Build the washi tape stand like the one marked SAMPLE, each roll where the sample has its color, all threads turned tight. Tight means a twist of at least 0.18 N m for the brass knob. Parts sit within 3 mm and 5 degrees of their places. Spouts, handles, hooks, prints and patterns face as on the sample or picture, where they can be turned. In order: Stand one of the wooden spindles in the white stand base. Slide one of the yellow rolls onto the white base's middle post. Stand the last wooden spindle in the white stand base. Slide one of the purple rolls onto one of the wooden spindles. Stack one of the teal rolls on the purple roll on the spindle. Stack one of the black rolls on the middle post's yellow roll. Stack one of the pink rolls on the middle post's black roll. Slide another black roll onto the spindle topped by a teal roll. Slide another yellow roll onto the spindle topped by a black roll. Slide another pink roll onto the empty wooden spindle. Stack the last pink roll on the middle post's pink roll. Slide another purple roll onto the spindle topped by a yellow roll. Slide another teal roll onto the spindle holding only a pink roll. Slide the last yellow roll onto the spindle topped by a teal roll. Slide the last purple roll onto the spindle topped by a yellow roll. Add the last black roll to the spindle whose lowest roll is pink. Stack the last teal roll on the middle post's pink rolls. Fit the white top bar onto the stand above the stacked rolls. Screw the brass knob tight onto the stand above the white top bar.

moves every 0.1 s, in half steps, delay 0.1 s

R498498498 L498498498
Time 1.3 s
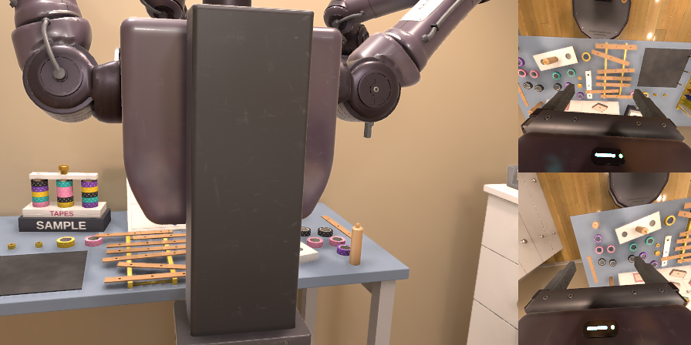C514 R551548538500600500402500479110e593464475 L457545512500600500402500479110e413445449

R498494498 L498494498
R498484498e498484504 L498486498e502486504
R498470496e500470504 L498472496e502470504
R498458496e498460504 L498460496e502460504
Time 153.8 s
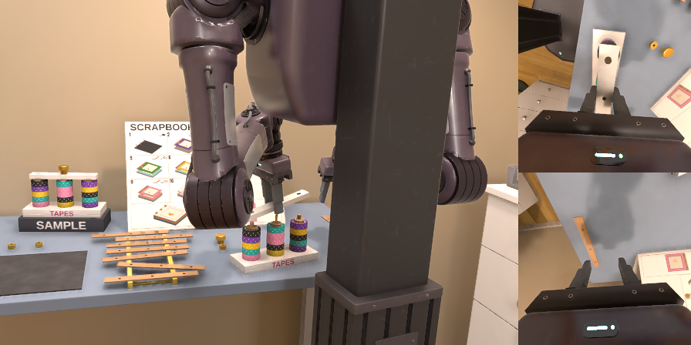C514 R554597577490591541403500476051e591554470 L513590523515599509450500586028e488556432

L500516500
L500516500
L501512498
L501510498
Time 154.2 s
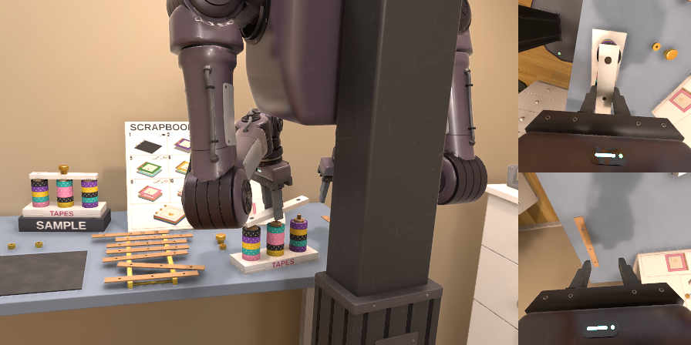C514 R554597577490591541403500476051e591554470 L513594524515599508449500586028e487556432

L501508498
hold
L499502498
L499502498
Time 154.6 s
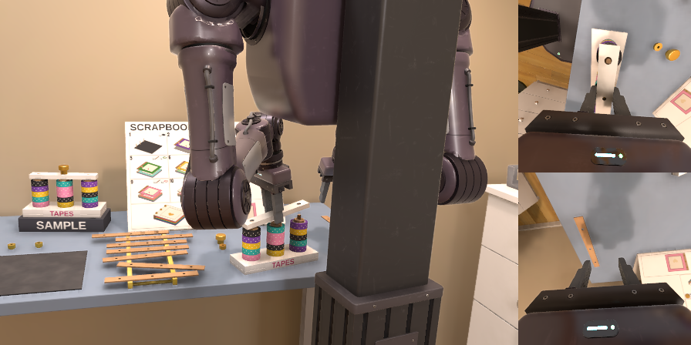C514 R554597577490591541403500476051e591554470 L513595524515599508449500586028e487556432

hold
L499502498500500500513
hold
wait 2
L499498498502500499500
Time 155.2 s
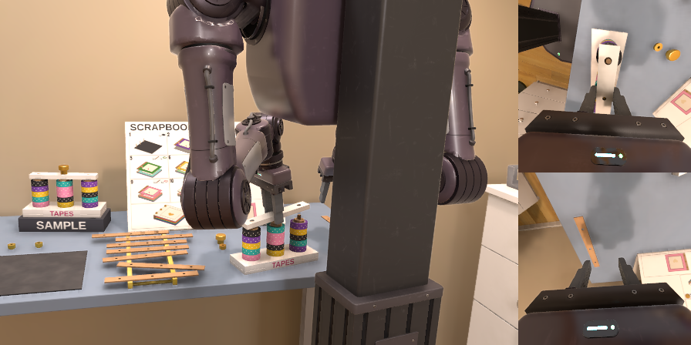C514 R554597577490591541403500476051e591554470 L513596524514599508449500586036e487556432

L501498498
hold
hold
hold
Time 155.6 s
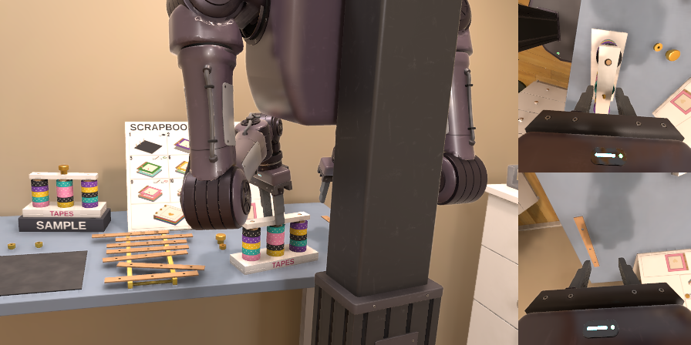C514 R554597577490591541403500476051e591554470 L513596523515598509449500586041e487556431

L498484499
L495468503499498502500
L480460513497490503500
L463464529496482505500
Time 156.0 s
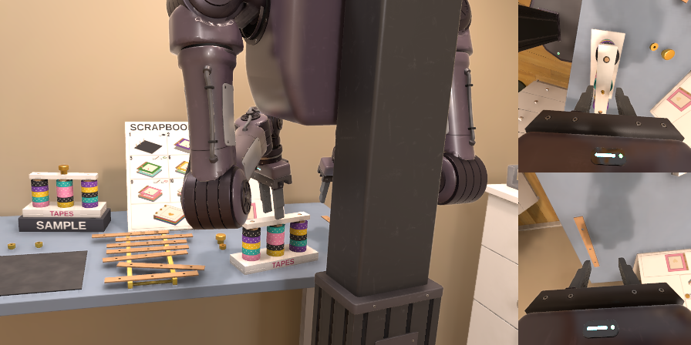C514 R554597577490591541403500476051e591554470 L512591524514599509448500585041e487556432

L444492544496472507500
L430524555493466509500
L425540560491464508500
L425544560491464508500
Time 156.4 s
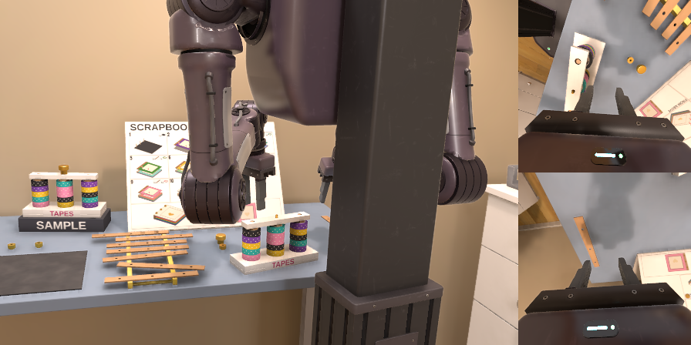C514 R554597577490591541403500476051e591554470 L499592535507600506430500571041e485558443

L428548556493466509500
L433550552494468507500
L449548540495474505500
L468542524497484503500
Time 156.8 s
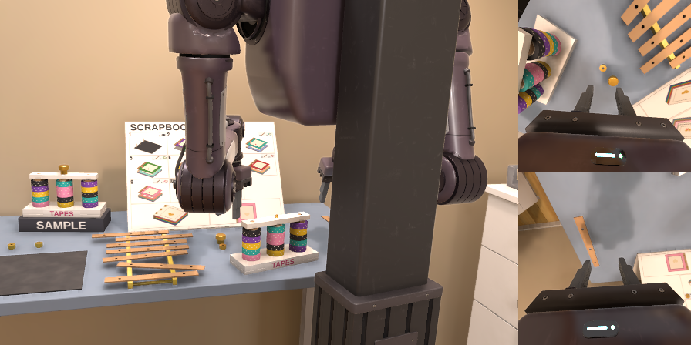C514 R554597577490591541403500476051e591554470 L483603548501600501414500551041e481558456

L483528510
L496514501502498501500
hold
L501502498500500500500
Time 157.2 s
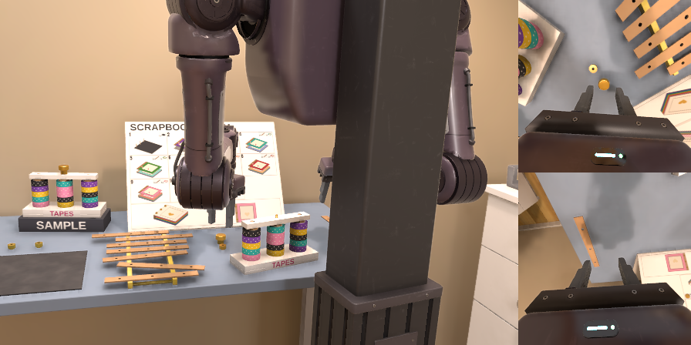C514 R554597577490591541403500476051e591554470 L480609550500600500412500547041e479557460

hold
hold
hold
hold
L501510498
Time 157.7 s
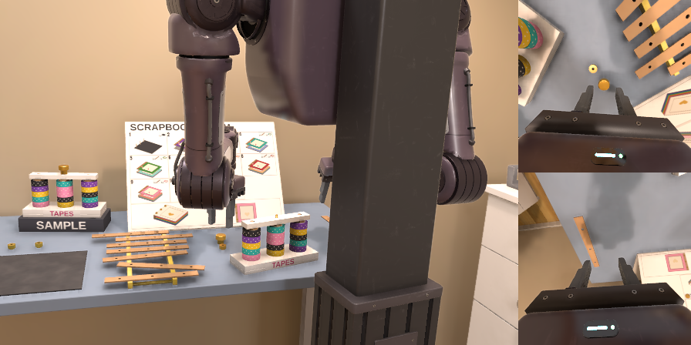C514 R554597577490591541403500476051e591554470 L480609550500600500412500547041e479557460

L501526498
L501536498
L501540498
L501530498
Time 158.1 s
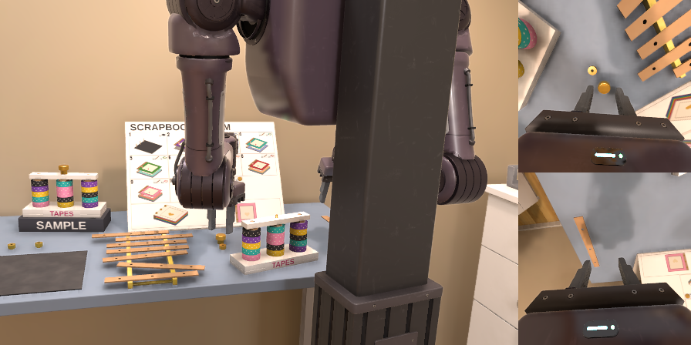C514 R554597577490591541403500476051e591554470 L480614550500600500412500547041e480557460

L501518498
hold
hold
L499498498500500500481
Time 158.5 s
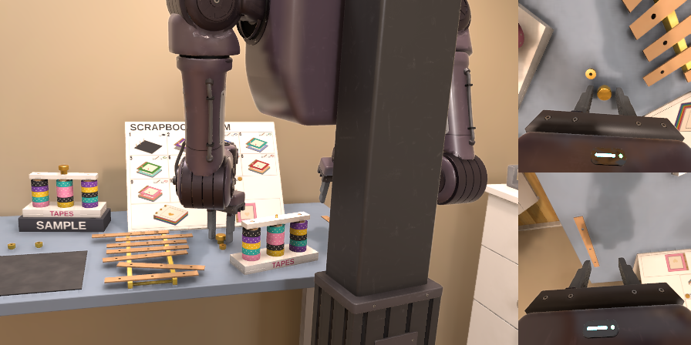C514 R554597577490591541403500476051e591554470 L480619550500600500412500547041e480557460

hold
hold
hold
hold
hold
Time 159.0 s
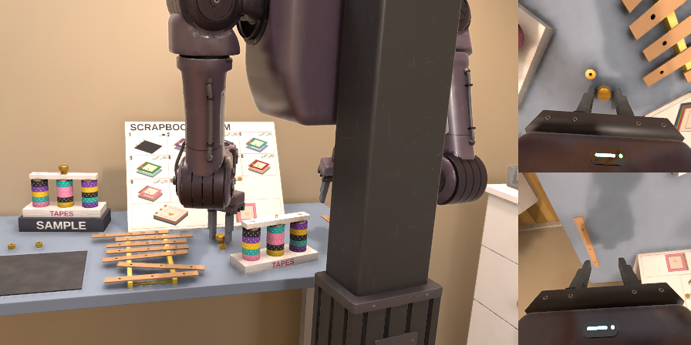C514 R554597577490591541403500476051e591554470 L480619550500600500412500547028e480557460

hold
hold
R501496498e492496500 L501494498500500500495
R501484498e492486500 L501484498e502484501
R499468498e497472503 L501470498e502470501
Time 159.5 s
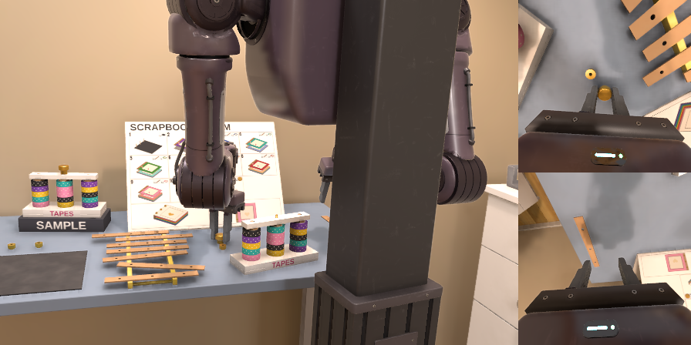C514 R554597577490591541403500476051e590554470 L480619550500600500412500547025e480557460

R499456498e501462504 L501456498e500462500
R501448498e507460506 L501446498e500458500
R501450498e505460505 L499450498e500460500
R501458498e499462504 L501458498e502460501
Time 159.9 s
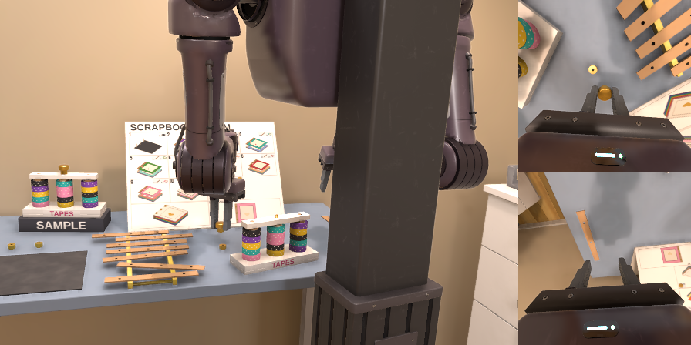C514 R554588577490591541403500476051e591546470 L480610550500600500412500547025e480549460

R499460498e499462504 L501460498e502460501
R499458498e499460502 L501458498e502460501
R501460498e498460501 L501460498e499460502
R501460498e499462502 L501460498e499460502
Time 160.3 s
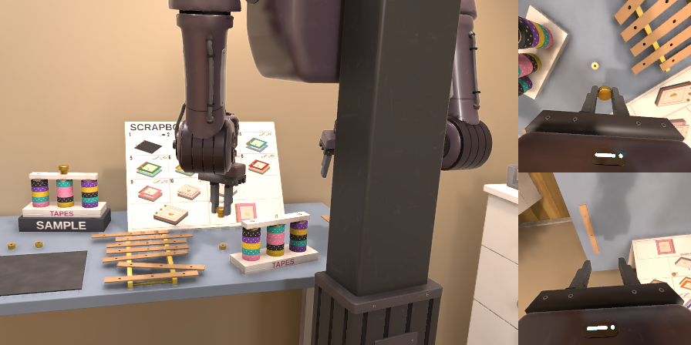C514 R554579577490591541403500476051e591537471 L480600550500600500412500547025e480540460

R501464498e498462501 L499464498e501460502
R501476498e490464497 L499476498e501462502
hold
hold
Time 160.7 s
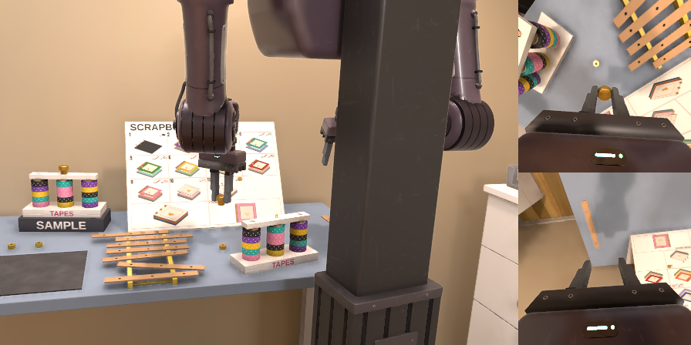C514 R554572577490591541403500476051e590529470 L480593550500600500412500547025e480532460

hold
L500496500
hold
L504496495502498501500
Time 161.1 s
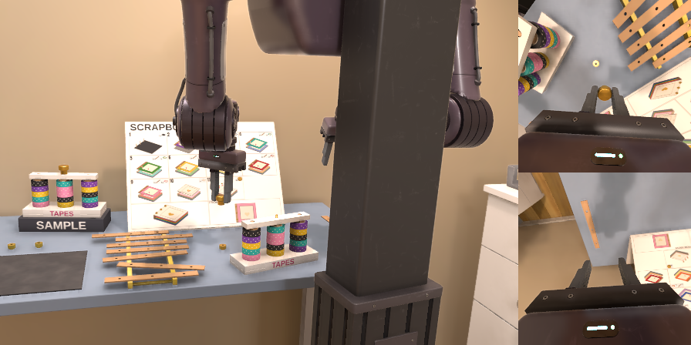C514 R554572577490591541403500476051e590528470 L480593550500600500412500547025e480531460

L514494487502496501500
L527492477500492500500
L549488460501486498500
L567486446501480498500
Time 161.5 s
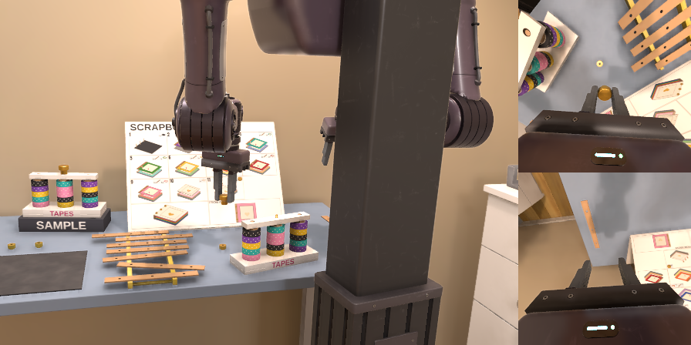C514 R554572577490591541403500476051e590528470 L483592548500600500410499544025e480532457

L578484439500476500500
L580482438500476500500
R499498498 L578484437498478499500
L572486444499478498500
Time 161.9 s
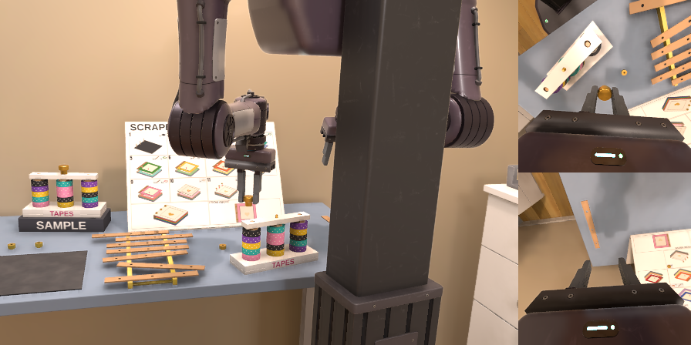C514 R554571577490591541403500476051e590528470 L500589535500600501404499528025e479532447

L559494454501482498500
L541500466500488500500
L523504479
L510504493500498500500
